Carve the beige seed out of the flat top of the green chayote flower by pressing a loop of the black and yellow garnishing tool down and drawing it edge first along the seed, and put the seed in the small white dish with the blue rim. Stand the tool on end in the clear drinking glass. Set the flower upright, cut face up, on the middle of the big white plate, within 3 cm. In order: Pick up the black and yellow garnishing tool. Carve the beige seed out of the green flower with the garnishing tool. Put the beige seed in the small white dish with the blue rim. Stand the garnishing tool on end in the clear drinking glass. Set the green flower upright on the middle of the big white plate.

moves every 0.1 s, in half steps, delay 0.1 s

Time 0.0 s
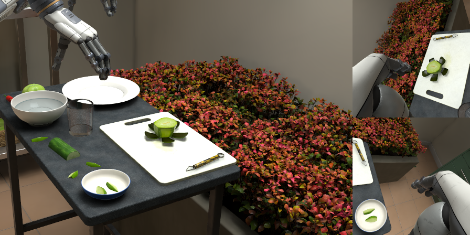C525 R452600528500600500598500481096t515488623i521606624m504606625r487607622l472604602e404568469 L444588612500600500402500520096t515512623i521394624m504394625r487393622l472396602e383588645

hold
R500504500 L500504500
R500516500e500516500 L500516500e500516500
R500532500e500534500 L500532500e500532500
R500546500e500544500 L500546500e500544500
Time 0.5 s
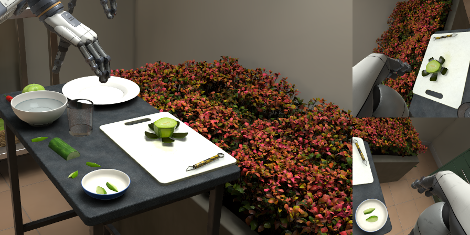C525 R452604528500600500598500481096t515488623i521606624m504606625r487607622l472604602e404571469 L444592612500600499402500520096t515512623i521394624m504394625r487393622l472396602e383592645

R500554500e501548497 L500552500e498552501
R500552500e501548497 L500550500e500550500
R500544500e500544500 L500546500e500546500
R500540500e500542500 L500542500e500542500
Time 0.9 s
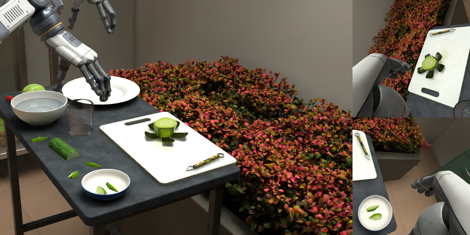C525 R452614528500600500598500481096t515488623i521606624m504606625r487607622l472604602e404579469 L444601612500600500402500520096t515512623i521394624m504394625r487393622l472396602e383601645

R500540500e500542500 L500542500e500542500
R500540500e500540500 L500540500e500540500
R500538500e500540500 L500536500e500538500
R500524500e498532504 L500524500e501526497
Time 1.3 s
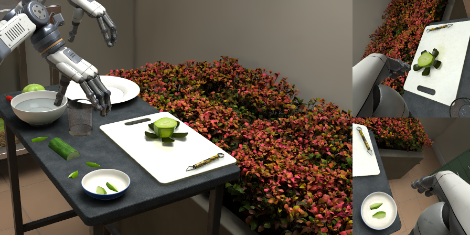C525 R452624528500600500598500481096t515488623i521606624m504606625r487607622l472604602e404591469 L444611612500600499402500520096t515512623i521394624m504394625r487393622l472396602e383612645

R500510500 L500510500
hold
hold
R500502500
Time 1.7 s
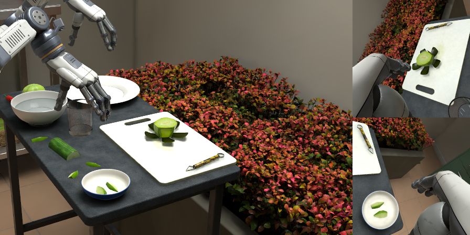C525 R452625528500600500598500481096t515488623i521606624m504606625r487607622l472604602e404593470 L444613612500600500402500520096t515512623i521394624m504394625r487393622l472396602e383613645

hold
hold
R499502503503500501500
R497504506506500503500
R494508513512500505500e499502494
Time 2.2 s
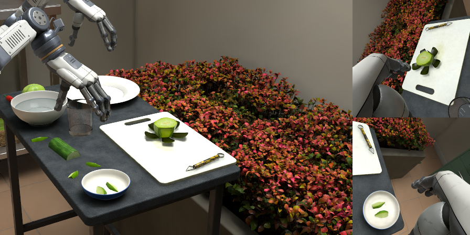C525 R451625529499600502598501481096t515488623i521606624m504606625r487607622l472604602e404593469 L444613612500600500402500520096t515512623i521394624m504394625r487393622l472396602e383613645

R491510519520502507500e497500490
R487512526528502511500e497504488
R483512534532504516500e498508485
R477510539539506519500e497508483
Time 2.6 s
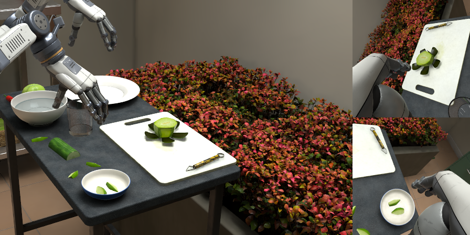C525 R448628535491597522597513480096t515488623i521606624m504606625r487607622l472604602e404594467 L444613612500600499402500520096t515512623i521394624m504394625r487393622l472396602e383613645

R473506544547508524500e496510477
R468500549554512528500e495512475
R467490550559516533500e494512474
R465478551563518539500e493512472
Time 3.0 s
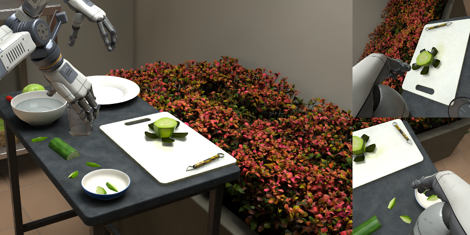C525 R441627548476577559590540483096t515488623i521606624m504606625r487607622l472604602e402596462 L444613612500600499402500520096t515512623i521394624m504394625r487393622l472396602e383613645

R467466550566522545500e493514472
R471452545571528553500e489516469
R479438536572532559500e488518468
R491426524575536567500e487520466
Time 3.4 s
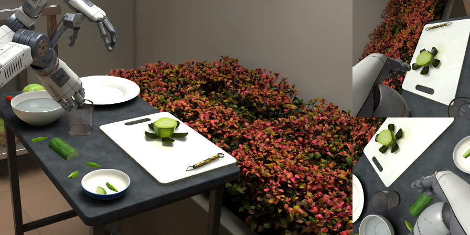C525 R435617558471533590569573496096t515488623i521606624m504606625r487607622l472604602e401598457 L444613612500600499402500520096t515512623i521394624m504394625r487393622l472396602e383613645

R506418510577538575500e485518467
R524414493578542581500e482518466
R537416476577542587500e482520466
R539422468578540593500e482518469
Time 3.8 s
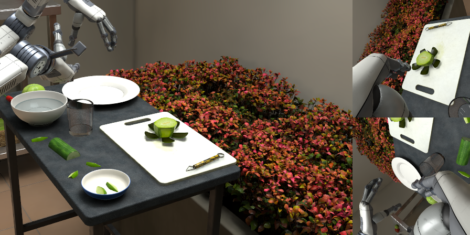C525 R440593558508460591515591539096t515488623i521606624m504606625r487607622l472604602e396603448 L444613612500600499402500520096t515512623i521394624m504394625r487393622l472396602e383613645

R534434464576534592500e483514475
R530446461574528593500
R529464455575526595500
R536482446576526597500
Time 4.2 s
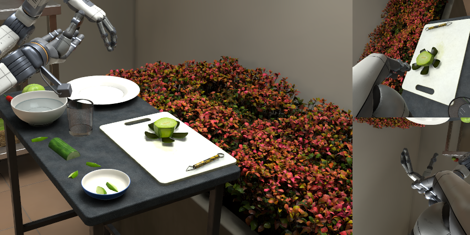C525 R449580548563444553475550583096t515488623i521606624m504606625r487607622l472604602e393605443 L444613612500600499402500520096t515512623i521394624m504394625r487393622l472396602e383613645

R546496433576528597500
R561506418573532592500
R563520409569536585500
R555536409564536581500
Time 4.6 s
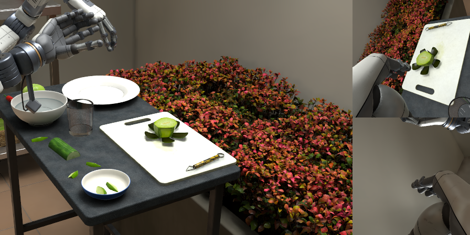C525 R463583529598485511486480597096t515488623i521606624m504606625r487607622l472604602e390607440 L444613612500600500402500520096t515512623i521394624m504394625r487393622l472396602e383613645

R541550413559536577500e490514487
R528562418555536574500
R512570430552534572500
R499574436548534569500
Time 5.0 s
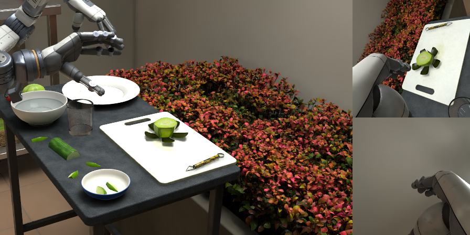C525 R469599510590542492532445577096t515488623i521606624m504606625r487607622l472604602e387610437 L444613612500600499402500520096t515512623i521394624m504394625r487393622l472396602e383613645

R488574440540534564500
R481574444535532563500e490510492
R475568450527530558500e493512492
R471562455524526553500
